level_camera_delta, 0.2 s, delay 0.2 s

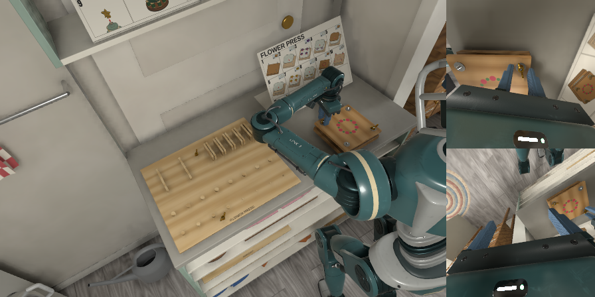R 642 658 696, 0 100 0, -99 0 -16, 110. L 288 904 807, 1 100 0, -30 0 95, 29. Base. Camera 980, -10 79 61, 99 12 0

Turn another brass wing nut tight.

R500500500 L500500500499499499490 B500500500
